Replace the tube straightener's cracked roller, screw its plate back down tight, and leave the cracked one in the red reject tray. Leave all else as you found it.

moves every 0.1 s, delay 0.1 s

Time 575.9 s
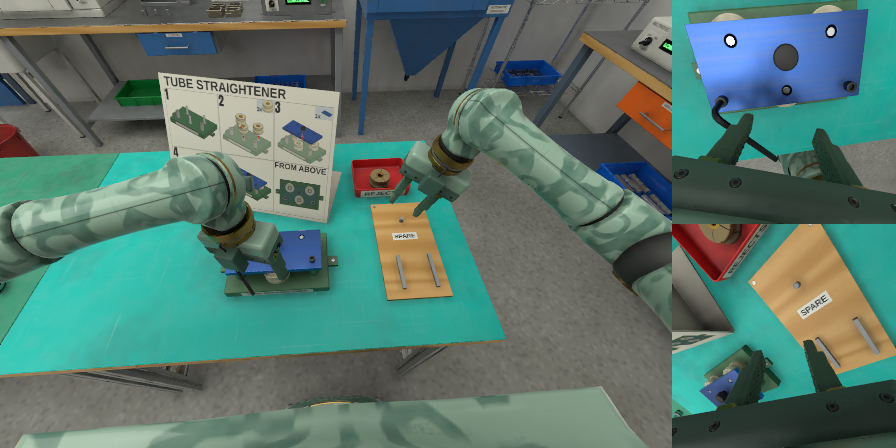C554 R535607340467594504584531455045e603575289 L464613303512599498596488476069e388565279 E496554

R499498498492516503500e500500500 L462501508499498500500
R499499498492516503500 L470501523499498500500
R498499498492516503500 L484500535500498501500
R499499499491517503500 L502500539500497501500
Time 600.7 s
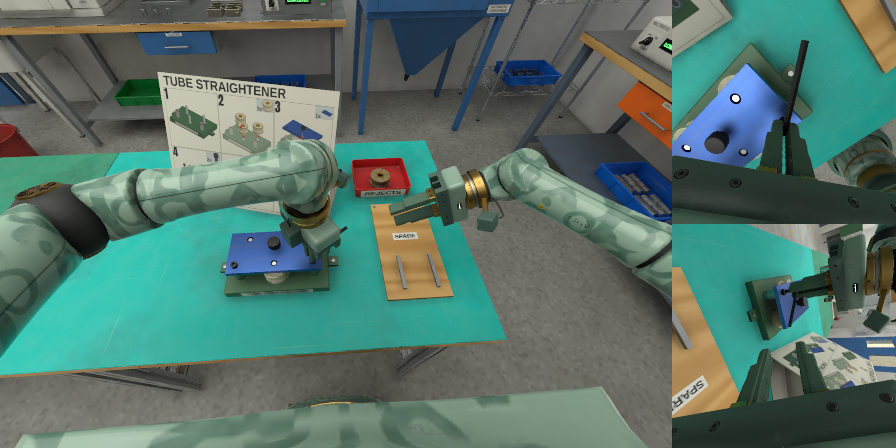C554 R528604331410542495458409498028e618574274 L489614315499600499564500423006e419564298 E496554

L501472499501495499500
L500481499500490500500
L499494501500484500500
L499499501500482500500
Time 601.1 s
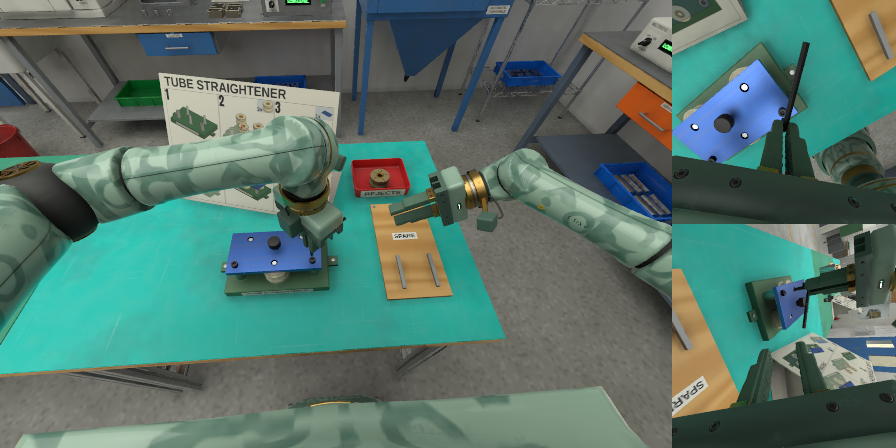C554 R528604332410542495458409498028e617574274 L489606316500600500575500433005e419558300 E496554

L499499500500482500500
L499498500500482500500
R499499500500500501500 L499499500500482500500e498498500
R493499500500500503500 L499499500500482500500
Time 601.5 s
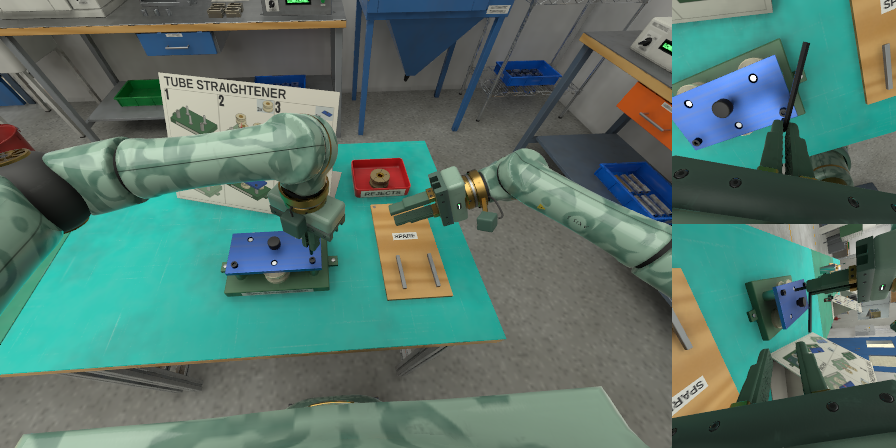C554 R528604332409542495458409498028e617574274 L489606316500600500590500456005e418555301 E496554

R485499499500500505500 L499499500500482500500
R474498497499500510500 L499499500500482500500
R464497497499500514500 L499499500500482500500
R459497498499500516500 L498499500501482500500
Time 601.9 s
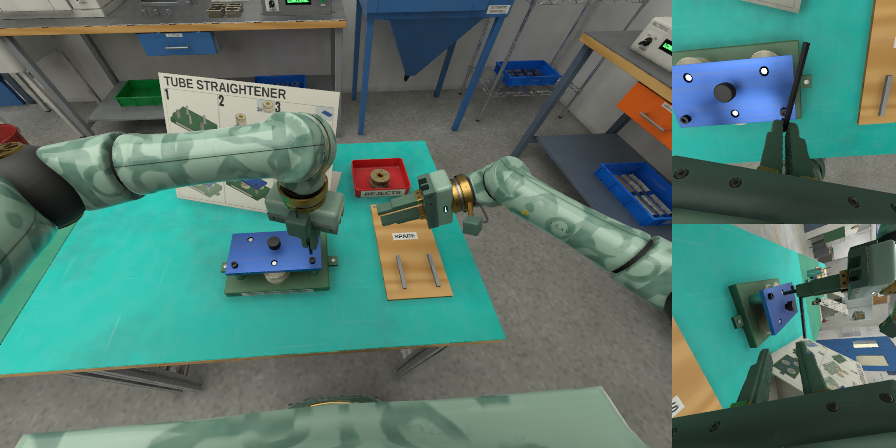C554 R517603331404529494471404498028e611581275 L488606316500600500598500483005e418553301 E496554

R457496498499501517500 L499498500501482500500
R457496497499501517500 L499498499500485500500
R460496497499500515500 L500499499500489499500
R465498497499500510500
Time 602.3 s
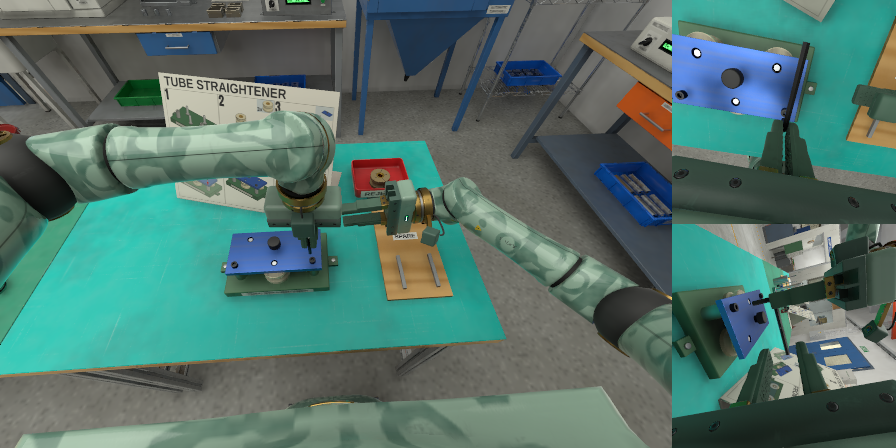C554 R499602330400505493495400500028e597593276 L488605316500600500600500505005e417550302 E496554

R469499498500501505500 L500499500500499500500
R473499498500501502500 L500499499
R476499498
R483499498500500500500
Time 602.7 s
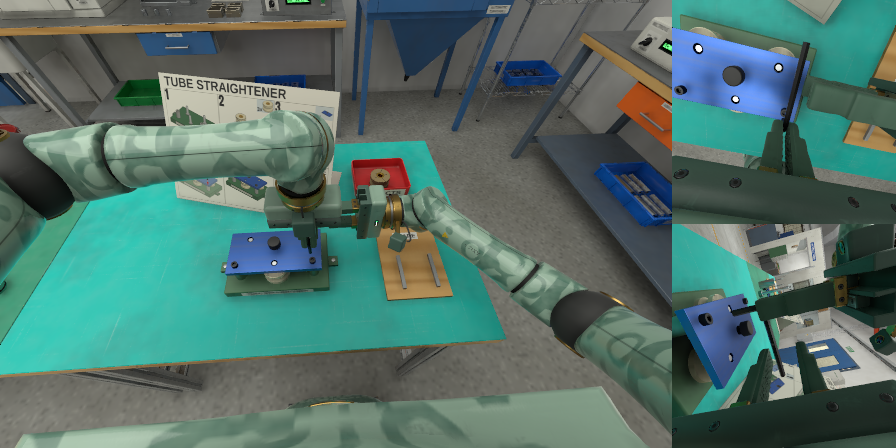C554 R487602330400500494500400500029e588597277 L488605316500600500600500506005e417550302 E496554

R490499498
R495500499 L501499500500500500500
hold
hold
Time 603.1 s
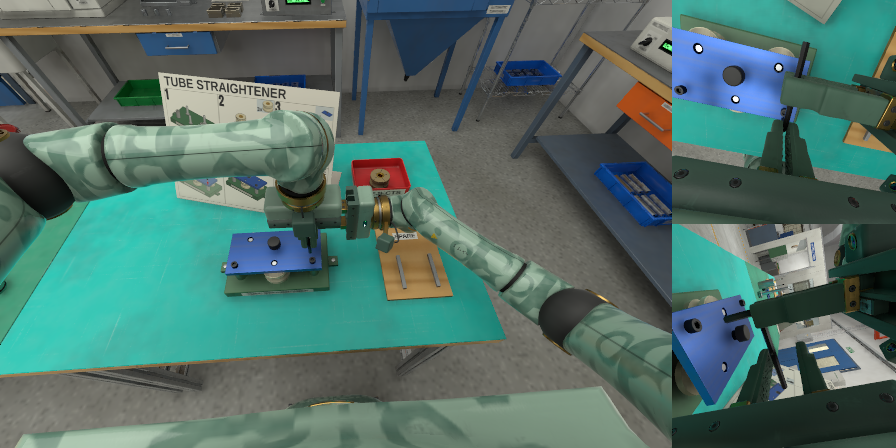C554 R484602329400500494500400500028e586598278 L488605316500600500600500507005e418550302 E496554

L500500499
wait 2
R500502500
R500505501
R500506501
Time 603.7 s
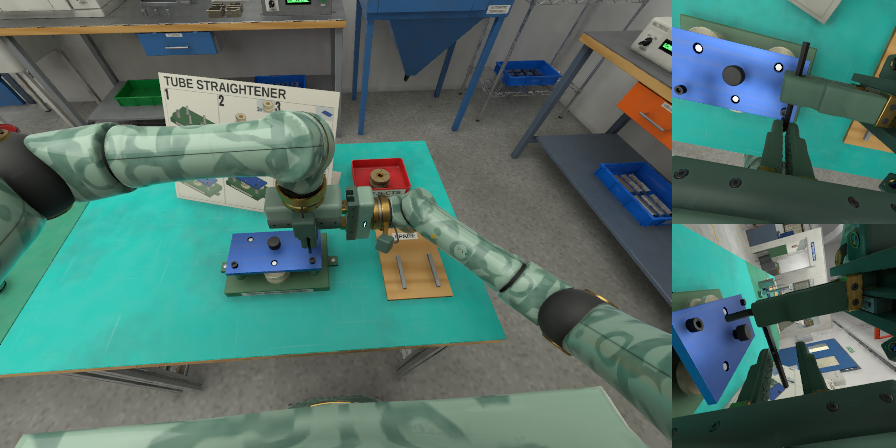C554 R484603330400500494500400500028e586598278 L488605316500600500600500507005e418550302 E496554

R500505501
R500503500
hold
hold
